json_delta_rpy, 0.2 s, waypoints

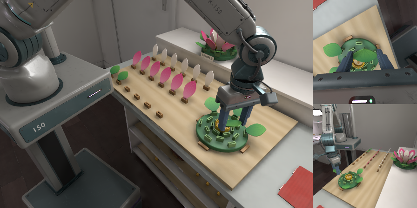R 601 267 137, 1 -3 -100, -57 -82 2, 57. Base. Camera 689 -186 549, -48 61 -63, 79 61 -2

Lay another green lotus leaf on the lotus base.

{"arm": {"position": {"x": 29.1, "y": -5.4, "z": -22.5}, "rotation": {"roll": 0.1, "pitch": -0.6, "yaw": -7.2}, "grip": 0.49}, "base": {"forward": 0.2, "left": 0.0, "turn_left": 0.0}}
